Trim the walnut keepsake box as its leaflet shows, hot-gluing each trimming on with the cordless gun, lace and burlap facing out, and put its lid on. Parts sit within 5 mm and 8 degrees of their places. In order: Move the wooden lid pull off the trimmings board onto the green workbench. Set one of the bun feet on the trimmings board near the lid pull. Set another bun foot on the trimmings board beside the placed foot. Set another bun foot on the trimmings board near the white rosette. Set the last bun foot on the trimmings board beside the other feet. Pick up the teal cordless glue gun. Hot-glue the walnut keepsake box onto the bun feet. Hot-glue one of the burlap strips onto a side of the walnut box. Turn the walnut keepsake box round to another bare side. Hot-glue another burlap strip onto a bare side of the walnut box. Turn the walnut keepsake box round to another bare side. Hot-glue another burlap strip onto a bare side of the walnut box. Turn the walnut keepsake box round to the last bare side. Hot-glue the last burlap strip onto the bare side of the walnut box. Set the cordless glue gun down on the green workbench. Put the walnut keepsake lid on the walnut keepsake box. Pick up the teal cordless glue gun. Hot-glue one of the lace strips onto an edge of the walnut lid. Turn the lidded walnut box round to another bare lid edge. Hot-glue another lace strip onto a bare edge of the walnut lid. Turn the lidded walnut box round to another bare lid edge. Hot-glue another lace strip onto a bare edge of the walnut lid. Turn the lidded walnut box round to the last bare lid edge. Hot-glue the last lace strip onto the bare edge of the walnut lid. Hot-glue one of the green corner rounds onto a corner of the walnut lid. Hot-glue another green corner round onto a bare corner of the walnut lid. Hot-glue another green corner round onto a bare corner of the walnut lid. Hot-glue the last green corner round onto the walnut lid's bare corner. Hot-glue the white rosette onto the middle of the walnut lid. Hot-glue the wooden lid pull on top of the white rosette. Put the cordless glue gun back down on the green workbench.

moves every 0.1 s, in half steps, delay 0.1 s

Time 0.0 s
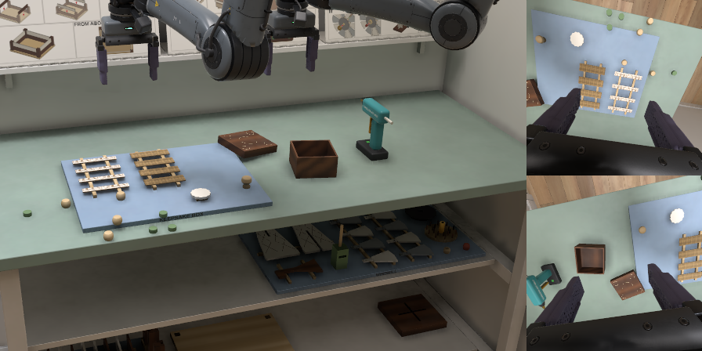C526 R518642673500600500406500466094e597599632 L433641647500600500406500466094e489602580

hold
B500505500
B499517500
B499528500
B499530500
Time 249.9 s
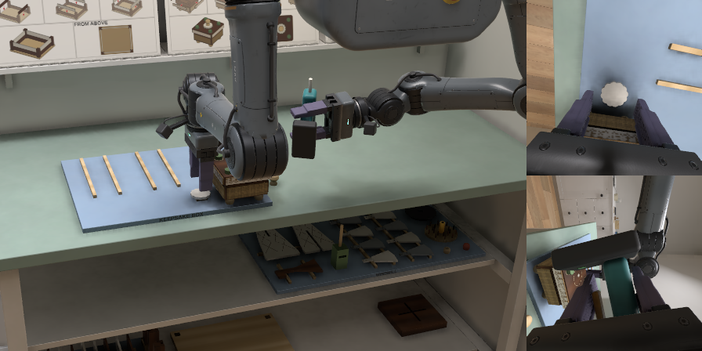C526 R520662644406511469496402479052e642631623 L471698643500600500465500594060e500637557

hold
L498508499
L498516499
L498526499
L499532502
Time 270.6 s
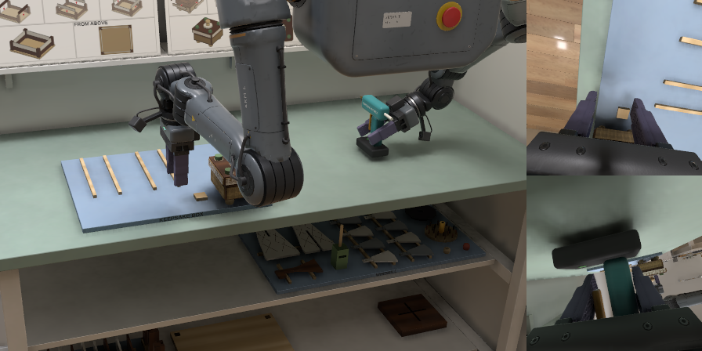C526 R570698712416545471531495405051e644609677 L459689630500600501466500594050e506646553

R499506502
hold
hold
hold
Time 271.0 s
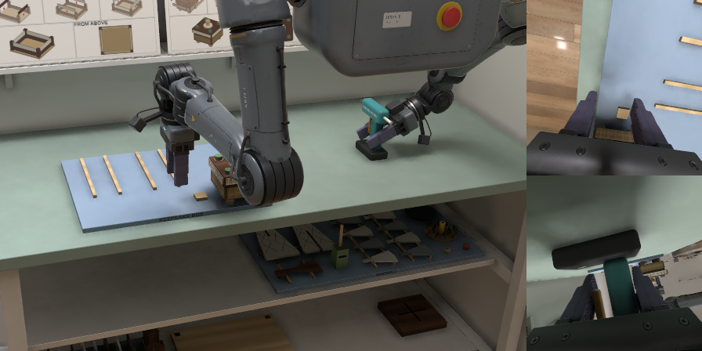C526 R570699713416545470531495405061e643609678 L459689630500600501466499594050e506646553

hold
hold
hold
R509496504
R523488507
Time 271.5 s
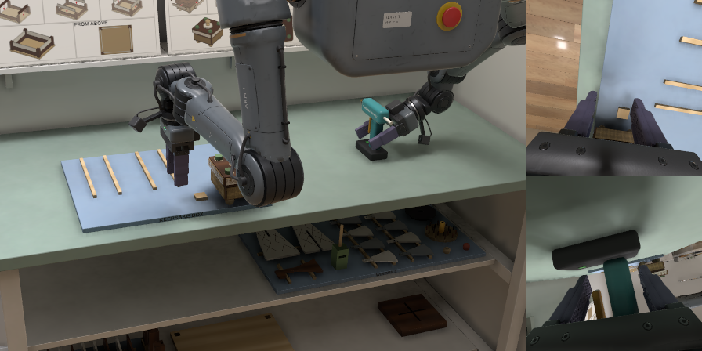C526 R570699713416545470531495405070e643609678 L459689630500600501466500594050e506646553

R542478513
R557470519
R564464522
R563460520
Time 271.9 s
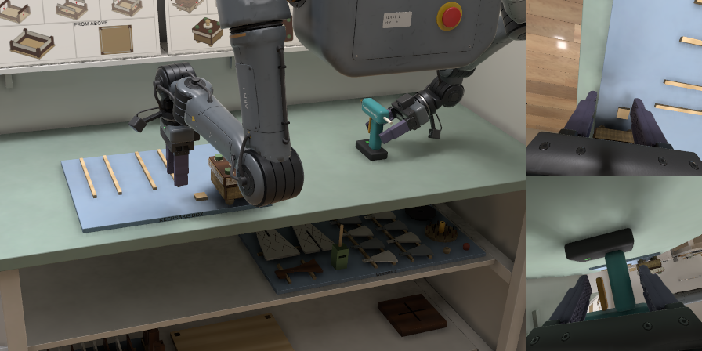C526 R580693716416545470531495405070e648604678 L459689630500600501466499594050e506646553

R555452508
R541442495
R527432481500500500500
R515428474
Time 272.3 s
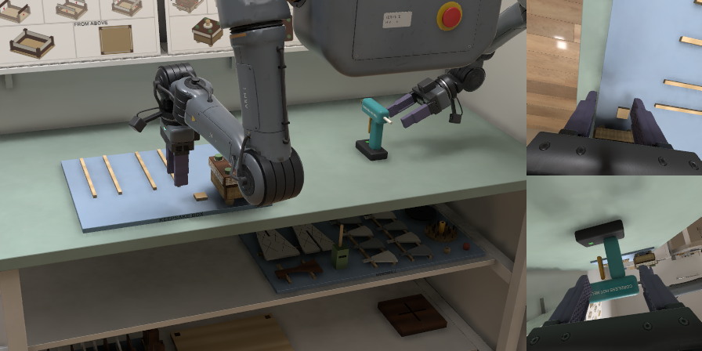C526 R591682717416545471531495405070e659595675 L459689630500600501466499594050e506646553

R510442476
R504462484
R500480494
hold
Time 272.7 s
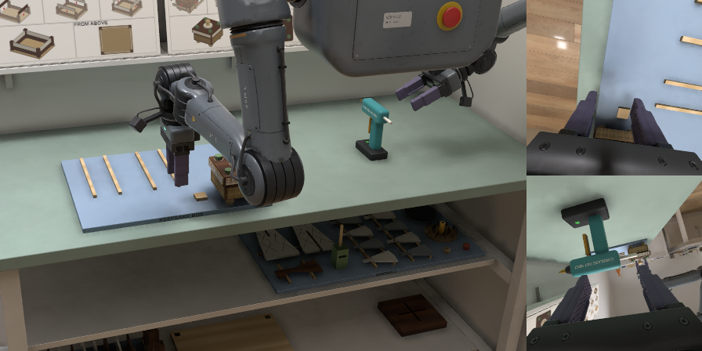C526 R593671713416546471531496405070e667590670 L459689630500600501466500594050e506646553

hold
hold
hold
hold
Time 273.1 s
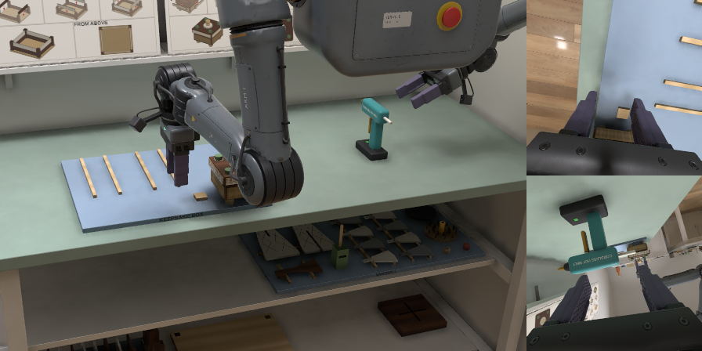C526 R593670713416545471531495405070e667590671 L459689630500600501466499594050e506646553

hold
hold
hold
hold
